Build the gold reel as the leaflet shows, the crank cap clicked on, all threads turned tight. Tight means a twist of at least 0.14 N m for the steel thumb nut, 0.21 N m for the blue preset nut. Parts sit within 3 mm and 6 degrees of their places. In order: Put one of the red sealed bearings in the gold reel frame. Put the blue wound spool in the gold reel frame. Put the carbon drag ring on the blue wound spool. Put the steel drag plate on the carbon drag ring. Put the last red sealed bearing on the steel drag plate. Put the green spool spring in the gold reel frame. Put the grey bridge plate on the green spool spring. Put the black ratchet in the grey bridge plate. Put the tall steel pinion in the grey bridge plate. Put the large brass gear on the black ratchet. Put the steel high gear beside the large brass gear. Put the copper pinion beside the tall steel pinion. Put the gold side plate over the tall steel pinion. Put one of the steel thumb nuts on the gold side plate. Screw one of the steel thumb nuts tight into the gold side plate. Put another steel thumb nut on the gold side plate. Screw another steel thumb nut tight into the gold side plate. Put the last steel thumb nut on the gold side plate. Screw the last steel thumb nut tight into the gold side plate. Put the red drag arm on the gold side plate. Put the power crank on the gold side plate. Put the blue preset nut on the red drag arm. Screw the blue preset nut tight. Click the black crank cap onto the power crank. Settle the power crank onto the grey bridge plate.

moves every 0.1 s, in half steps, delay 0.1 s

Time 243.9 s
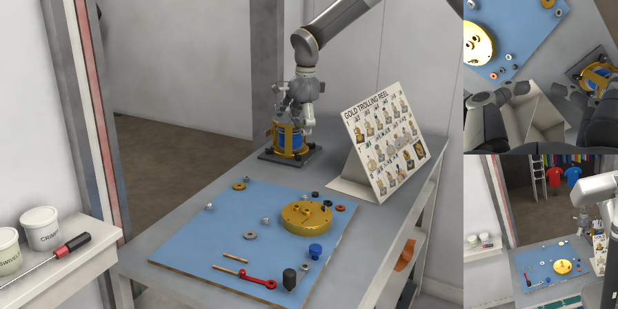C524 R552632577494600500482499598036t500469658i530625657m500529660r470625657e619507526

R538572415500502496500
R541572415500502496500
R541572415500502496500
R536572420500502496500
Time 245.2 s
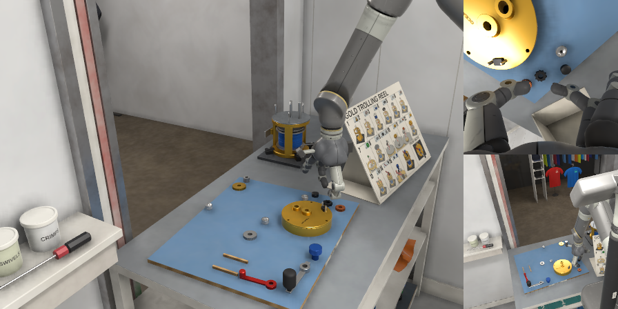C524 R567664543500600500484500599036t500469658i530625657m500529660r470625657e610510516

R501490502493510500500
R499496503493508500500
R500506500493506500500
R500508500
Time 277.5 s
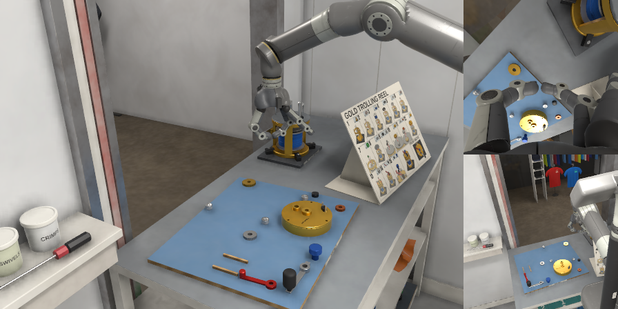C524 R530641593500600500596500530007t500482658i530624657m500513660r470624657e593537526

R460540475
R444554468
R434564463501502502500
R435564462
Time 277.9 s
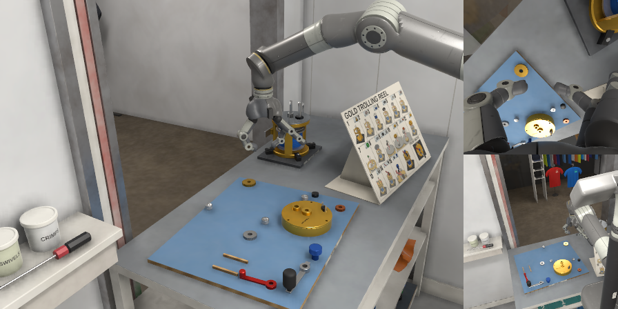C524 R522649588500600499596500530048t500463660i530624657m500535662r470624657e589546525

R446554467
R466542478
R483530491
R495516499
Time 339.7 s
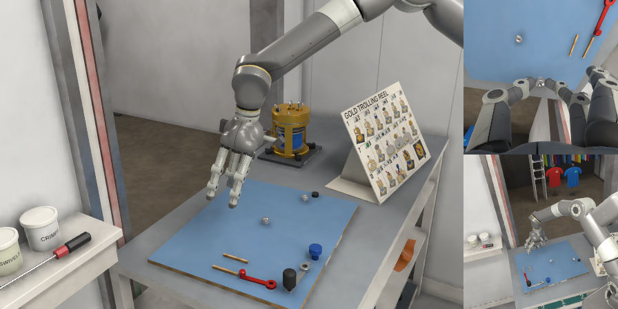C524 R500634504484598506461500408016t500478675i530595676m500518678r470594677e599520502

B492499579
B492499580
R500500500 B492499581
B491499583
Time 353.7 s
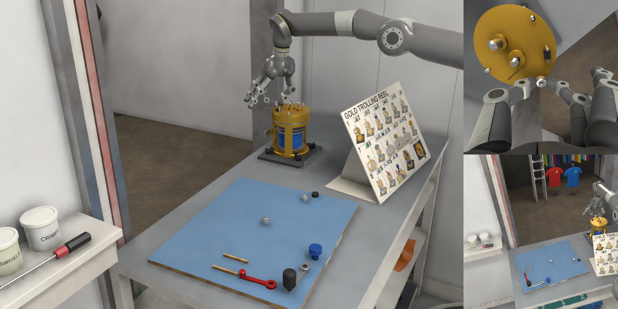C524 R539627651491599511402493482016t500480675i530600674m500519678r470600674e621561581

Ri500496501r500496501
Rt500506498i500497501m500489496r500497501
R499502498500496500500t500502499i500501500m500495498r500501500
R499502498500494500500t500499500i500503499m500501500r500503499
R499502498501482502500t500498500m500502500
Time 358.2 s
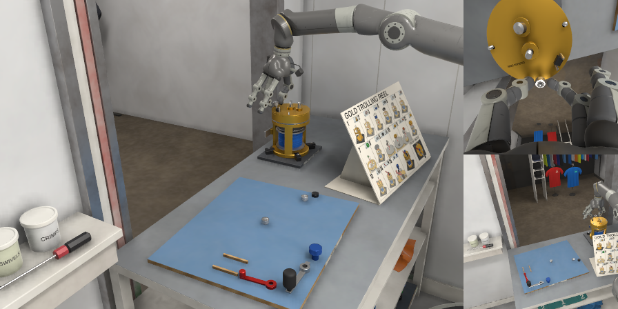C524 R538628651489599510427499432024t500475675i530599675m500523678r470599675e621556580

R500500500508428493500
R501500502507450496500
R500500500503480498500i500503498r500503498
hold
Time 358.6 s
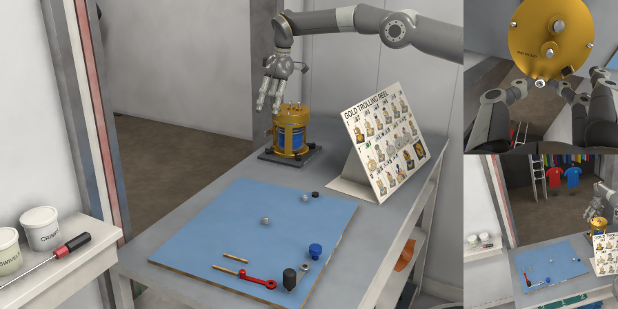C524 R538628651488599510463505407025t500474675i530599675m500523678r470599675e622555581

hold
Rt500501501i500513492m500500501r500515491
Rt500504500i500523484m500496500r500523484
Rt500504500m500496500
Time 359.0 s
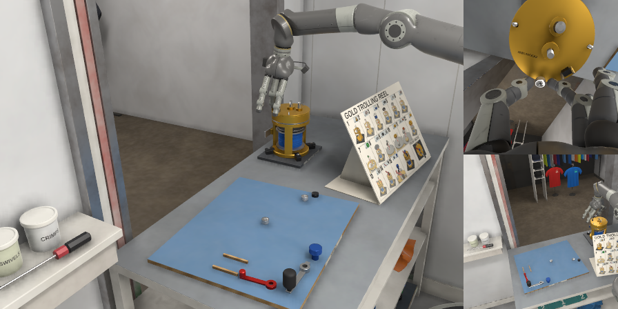C524 R538628651488599510463505407025t500474676i530609669m500523678r470610669e622555580

Rt500505500m500495500
Rt500499500m500496500
Rt500501500m500499500
Rt500504499i500500499m500495498r500499501
Rt500508497i500496503m500491496r500495504
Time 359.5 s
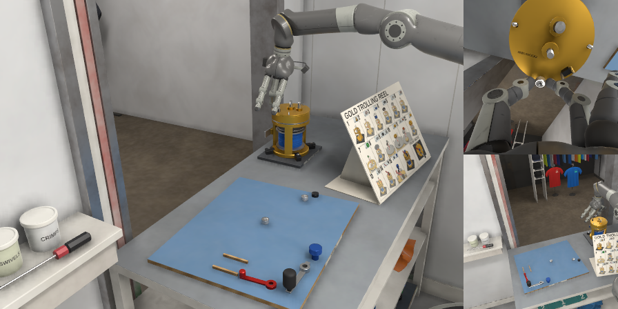C524 R538627651488599510463505407019t500476676i530623658m500519678r470624658e622555580

Rt500509497i500492506m500489496r500492507
R500500500498516501500i500493506m500489496r500492506
R500500500496540505500i500495503r500492506
R500500500492564507500i500498502m500489496r500492506
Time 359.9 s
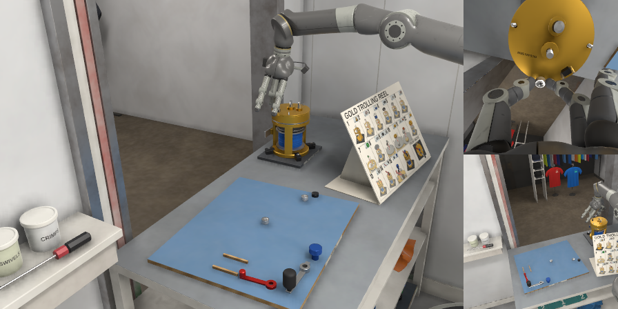C524 R538628651489599510458504409016t500478676i530612668m500518677r470617663e622556580

R500500500489584509500i500497502r500492505
R500500500489596509500i500493504r500492505
R500500500490600506500i500494503r500494504
R499502498493580504500i500496502m500488496r500493504
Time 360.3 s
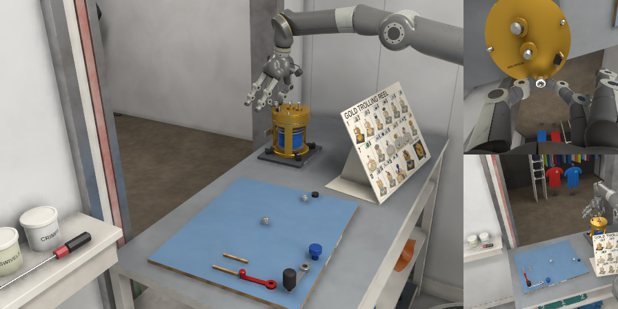C524 R538627651489599510414495449016t500479675i530607670m500519678r470607671e621556580

R499502498497540502500i500495502m500487495r500495502
Ri500494503r500498501
R497502499i500494503r500497501
Ri500495502r500496502
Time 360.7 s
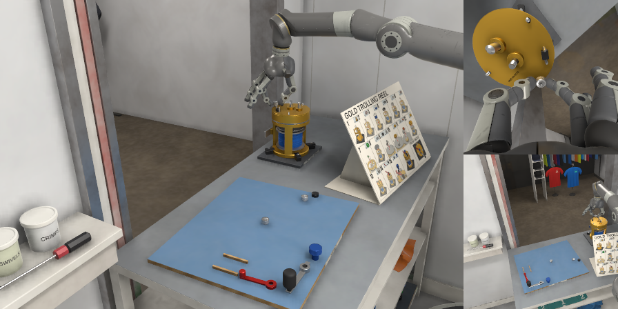C524 R539627651491599511401493484016t500479675i530600674m500519678r470601674e620561580

hold
Rt500503499i500499500m500493497r500499500
R497502499500496500500t500501500i500503499m500499500r500502499
R499502498500486500500t500499500m500501500r500503499
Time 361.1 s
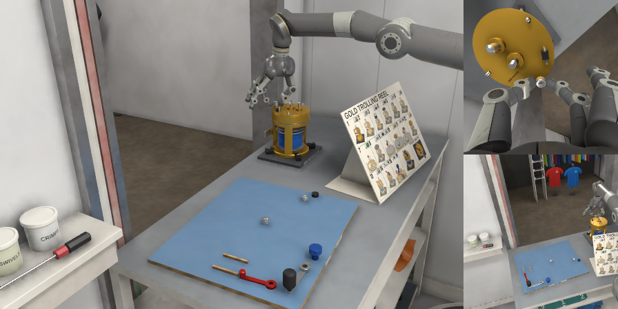C524 R539627651492599511402493484016t500479675i530595676m500519678r470597675e620562580

R500502500501472502500t500497500m500503500
R500502500503456501500t500496500m500503500
R498502501506440499500t500497500
R498502501509430495500t500497500
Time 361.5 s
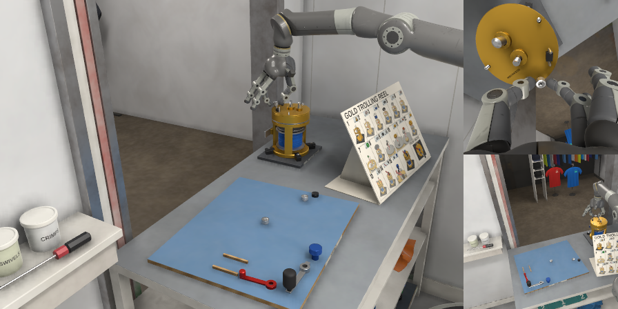C524 R539627650490599510407494465021t500477675i530598675m500522678r470600674e621558580

R500502500509426495500
R501500502508426493500
R501500502509426492500
R499500503508442493500t500501501
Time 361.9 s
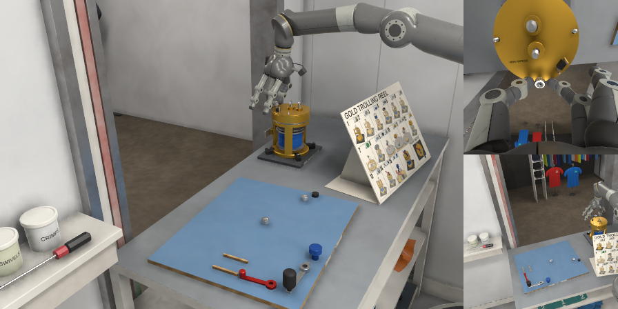C524 R539628650488599510439501421024t500475675i530598675m500523678r470600674e622555580

R502500499503472498500t500501500m500501500
R500502500
R501502502500500500500
hold
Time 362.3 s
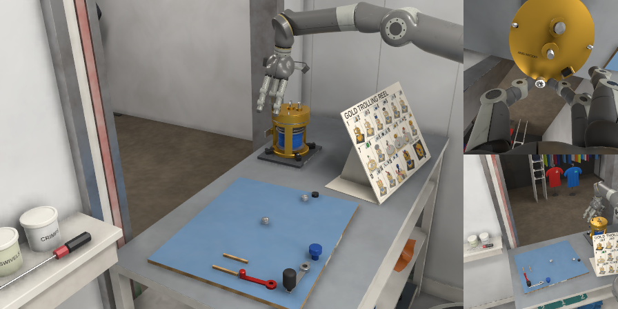C524 R539628651488599510462505407024t500475675i530598675m500523678r470600674e622554580

hold
R500500500t500503501i500526482m500496500r500525482
hold
Rt500503501m500496500r500519486
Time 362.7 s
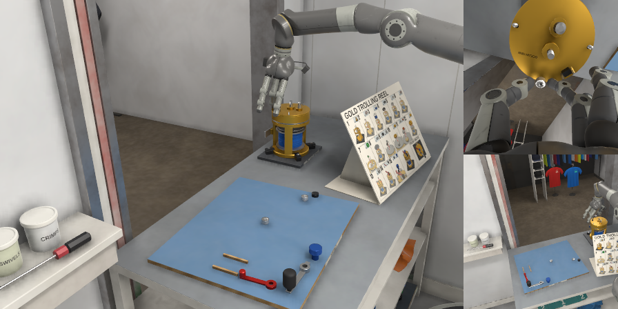C524 R539628651488599510462505407023t500476675i530604672m500522678r470606671e622555581

Rt500499500m500496500
Rt500502499m500497499r500501499
Rt500505498i500497503m500493497r500497502
Rt500508497i500494505m500489496r500493506
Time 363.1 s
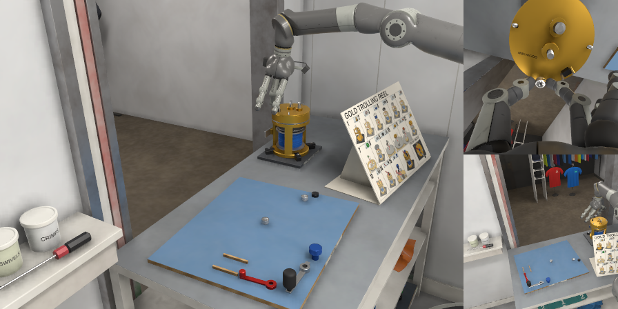C524 R539628651488599510462505407019t500477676i530624657m500519678r470624657e622555580

Rt500508497i500492506r500492506
R500500500498510501500i500492506m500489496r500492506
R498500501497532502500i500492506r500492506
R498500501494556506500i500492505r500492505e489504490
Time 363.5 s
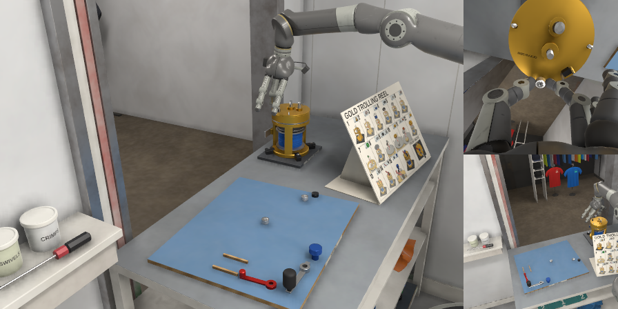C524 R539628651488599510460504409016t500478675i530616664m500518677r470616664e622555581

R500500500491578508500t500507498i500492505r500492505
R500498500491592508500i500492505r500492505
R498500501491598508500i500492505r500492505
R497500499491590505500i500492504r500492505
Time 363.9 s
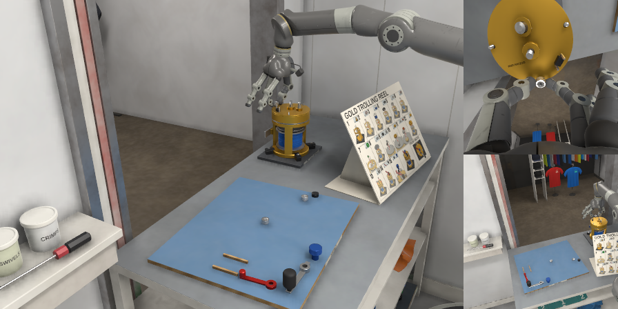C524 R539628651489599510417497444016t500479675i530606670m500519677r470606670e621557579

R499502498495554503500i500491504r500492504
hold
R499502498
R497502499500500500500i500498501r500498501
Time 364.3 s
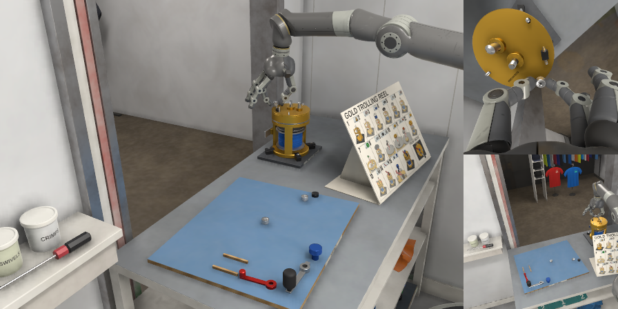C524 R539627651491599511402493484016t500479675i530596675m500519678r470597675e619560579

hold
hold
R498502501498496501500t500504499m500492497
R498502501500492500500t500501499m500498499
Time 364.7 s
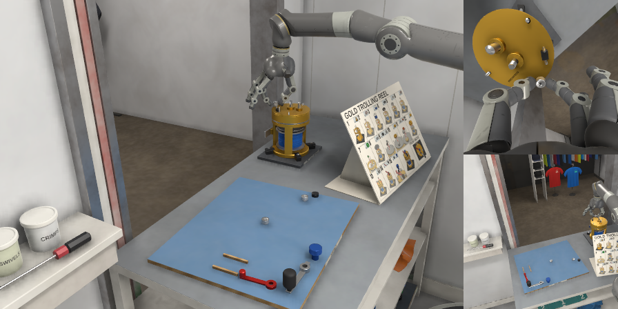C524 R539627651492599511401493484016t500479675i530594676m500519678r470595676e619561579

R500502500501478502500t500499500m500501500r500501500
R500502500503464501500t500498500m500502500
R500502500506446499500t500497500m500503500
R498502501507432496500
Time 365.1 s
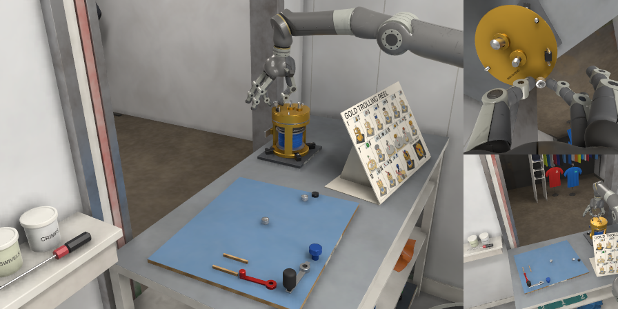C524 R539627650490599510405493469019t500478675i530594676m500520678r470596676e620558579

R499502503509428495500i500502499m500502500r500501499
R499502503508428493500t500499500
R501500502509426492500i500502499
R499500503508432493500
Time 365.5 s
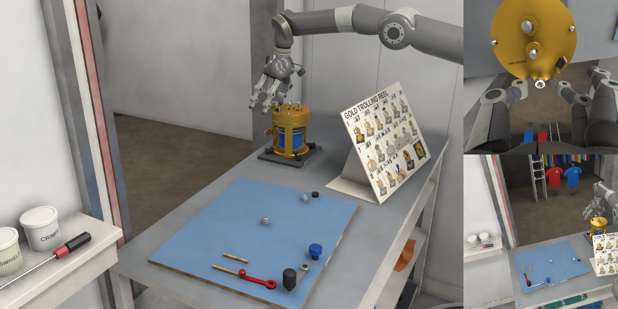C524 R538628650489599510434500424024t500476675i530595675m500523678r470597676e621556579

R500500500504460495500
R500500500502486499500i500506497r500505497
hold
Rm500501500
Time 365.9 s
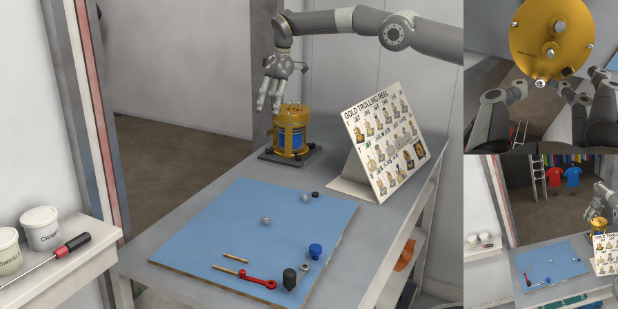C524 R538628651488599510463505407024t500475675i530597674m500523677r470598675e621556580

Rt500502501i500525484m500497500r500524484
Rr500523484
Rt500503501m500496501
Rt500504501m500496501
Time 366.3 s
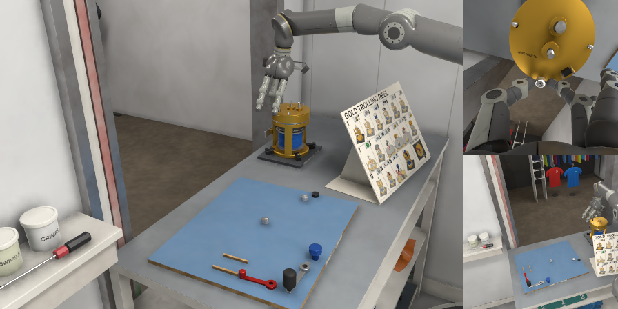C524 R538628651488599510463505407021t500476675i530620661m500521678r470619662e621556580

Rt500499500m500496500
Rt500502499i500499500m500496498r500500501
Rt500506497i500496504m500492496r500496504
Rt500509497i500493506m500489495r500493506
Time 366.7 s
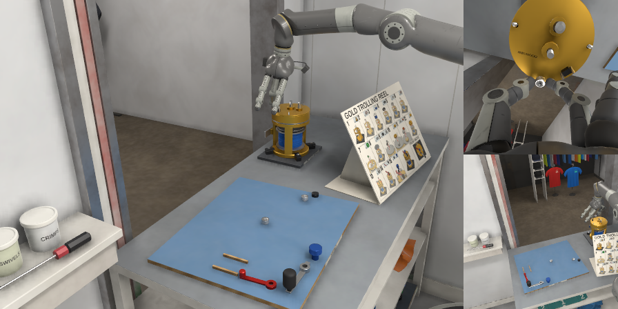C524 R538627651488599510463505407019t500477676i530624657m500519678r470624657e621556580

R500500500500504500500i500492506r500493506
R500500500497524502500i500492506r500492506
R500500500494548506500i500492506r500492506
R500500500492570507500i500492505r500492506
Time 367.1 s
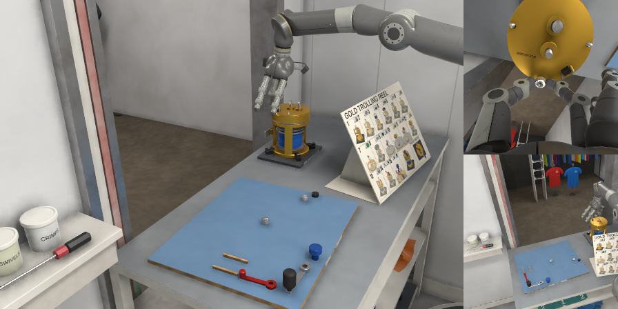C524 R538628651489599510455504411016t500478675i530615664m500518677r470617664e621556580

R500500500491588508500i500492505m500489496r500492505
R500500500491596508500i500492505r500492505
R500500500490598506500i500492505r500494504
R499502498493570504500i500492505r500494504
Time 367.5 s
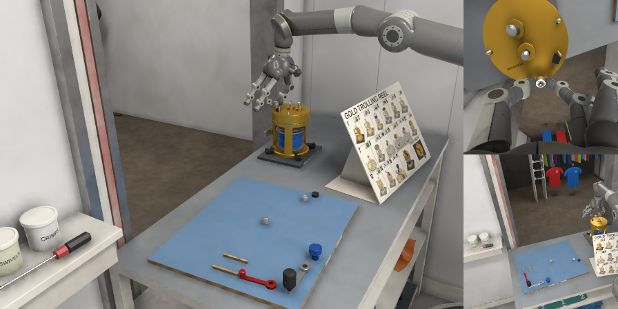C524 R539627651489599511411495454016t500479675i530606671m500519678r470606671e620557579

R499502498497528502500
Rt500506498i500497501r500499500
R497502499500500500500
hold
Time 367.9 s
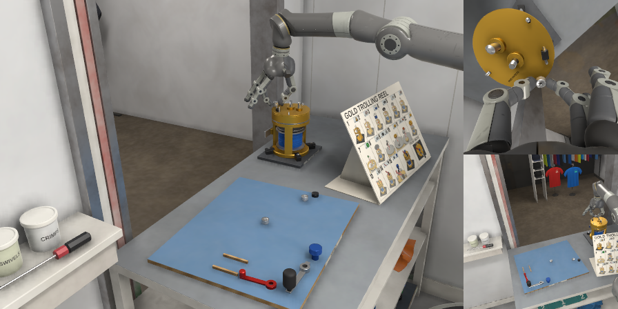C524 R539627651491599511401493484016t500479675i530598675m500519678r470601674e620562579

Ri500497501m500487495r500497501
Rt500505499m500489496
R499502498498496501500t500502499i500499500m500495498r500499500
R499502498498494501500t500499500i500502499m500501500r500503499
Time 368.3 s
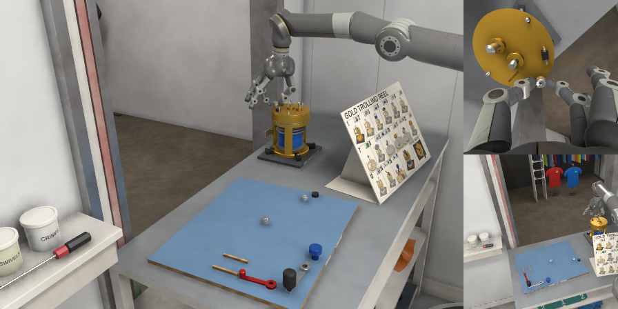C524 R539627651492599511401494484016t500479675i530595676m500519678r470599674e619563579

R499502498501484502500t500498500m500502500r500503499
R497502499503468501500t500497500m500503500
R498502501504450500500t500497501
R499502503505436497500t500498500
